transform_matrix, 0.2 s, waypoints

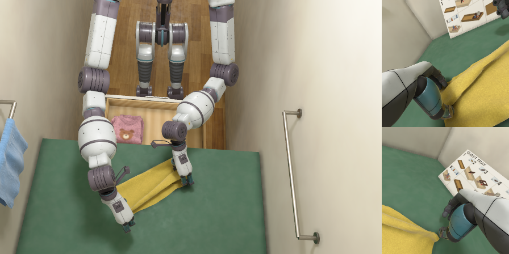R 902 -173 891, 1 0 -100, 89 46 1, 30, tips 21 33 153, 29 83 155, 6 83 155. L 699 68 822, 3 0 -100, -89 -46 -2, 60, tips 21 -18 153, 30 -99 154, 6 -99 154. Base. Camera 1246 -87 2385, -45 13 -88, 6 99 11
right matrix: -0.462 0.887 0.006 0.902 0.887 0.462 0.001 -0.173 -0.002 0.005 -1.000 0.891; gripper: 0.030; thumb: 0.021 0.033 0.153; index: 0.029 0.083 0.155; middle: 0.006 0.083 0.155
left matrix: 0.462 -0.887 0.026 0.699 -0.887 -0.462 0.005 0.068 0.008 -0.025 -1.000 0.822; gripper: 0.060; thumb: 0.021 -0.018 0.153; index: 0.030 -0.099 0.154; middle: 0.006 -0.099 0.154
base: 0.000 0.000 0.000

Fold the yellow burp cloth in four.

right matrix: -0.462 0.887 0.006 0.902 0.887 0.462 0.001 -0.173 -0.002 0.006 -1.000 0.891; thumb: 0.022 0.032 0.154; index: 0.030 0.084 0.155; middle: 0.006 0.084 0.155
left matrix: 0.461 -0.887 0.032 0.696 -0.887 -0.461 0.009 0.067 0.006 -0.032 -0.999 0.819; gripper: 0.076; thumb: 0.021 -0.007 0.153; index: 0.030 -0.108 0.154; middle: 0.006 -0.107 0.154
